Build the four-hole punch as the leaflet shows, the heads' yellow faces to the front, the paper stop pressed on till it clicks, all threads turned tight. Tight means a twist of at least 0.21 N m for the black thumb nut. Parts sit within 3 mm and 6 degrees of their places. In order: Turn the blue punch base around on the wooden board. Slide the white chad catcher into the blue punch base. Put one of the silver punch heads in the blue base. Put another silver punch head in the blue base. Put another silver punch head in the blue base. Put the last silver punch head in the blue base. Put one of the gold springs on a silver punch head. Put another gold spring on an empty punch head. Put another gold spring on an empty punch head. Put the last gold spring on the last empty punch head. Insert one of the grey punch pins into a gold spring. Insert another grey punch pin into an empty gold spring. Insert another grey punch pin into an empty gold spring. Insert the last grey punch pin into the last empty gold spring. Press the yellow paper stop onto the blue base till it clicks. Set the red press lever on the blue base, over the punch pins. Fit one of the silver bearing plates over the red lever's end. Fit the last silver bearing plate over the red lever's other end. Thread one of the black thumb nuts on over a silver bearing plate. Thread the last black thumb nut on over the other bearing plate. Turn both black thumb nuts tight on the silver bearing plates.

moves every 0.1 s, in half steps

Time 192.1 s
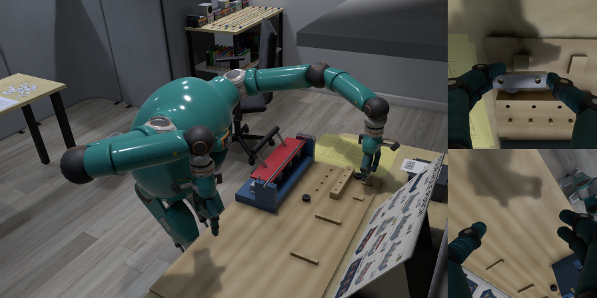C531 R480674451500600500465500594090t500446645i512553647m488553647e406627452 L611697525500600500442500419054t500536645i512473645m488458647e582636594

L453410487500524500500t500491499i500494501m500514499
L437420483502532500500t500493499i500494501m500513499
L422436478502540500500t500494499m500512499
L412450474500544500500i500498500m500513499
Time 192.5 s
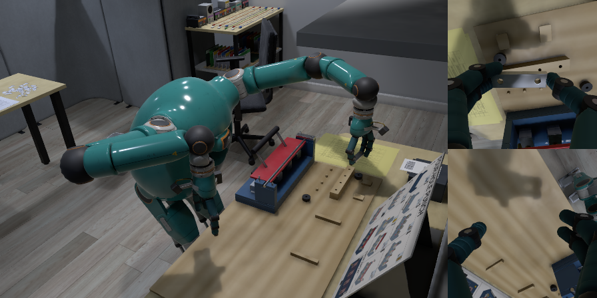C531 R480674451500600500465500594090t500446645i512552647m488553647e406627452 L598680522500600500425500434057t500537645i512468646m488457647e580627594

L406464473500548500500t500491499i500501500m500519498e487474487
L402474471500550500500t500489498i500503499m500520497e485476481
L400484469500550500500t500488498e484482473
L400492471502552502500i500502500m500515498
